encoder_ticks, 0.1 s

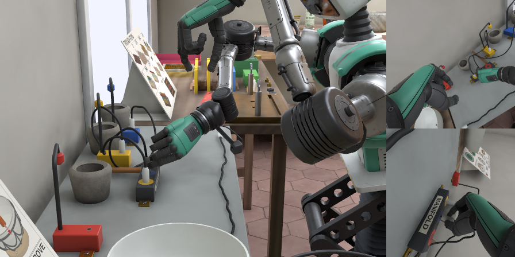R joints 110 11 -109 105 -159 50 -155, 537 160 912, 85 -5 -52, 6 100 0, 1, tips 14 35 124, 16 58 126, 6 45 63, -10 43 56, -22 41 51. L joints 94 64 -30 121 84 -115 46, 414 265 1159, 0 -1 -100, -100 1 0, 16, tips 15 -26 124, 15 -68 125, 6 -44 74, -9 -40 66, -21 -39 59. Torso joints 187. Base. Camera 321 1241 1343, 10 -95 -30, -99 -11 -1
3299,2168,802,3240,235,2615,287,1,14,35,124,16,58,126,6,45,63,-10,43,56,-22,41,51,3120,2774,1706,3426,3005,745,2570,16,15,-26,124,15,-68,125,6,-44,74,-9,-40,66,-21,-39,59,187,0,0,2048

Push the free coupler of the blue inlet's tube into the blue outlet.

3302,2167,803,3240,245,2619,287,0,14,36,124,16,56,126,6,45,63,-10,42,57,-21,41,51,3121,2773,1705,3424,3004,744,2570,15,15,-26,124,16,-68,126,6,-44,74,-9,-40,66,-21,-39,59,187,0,0,2048
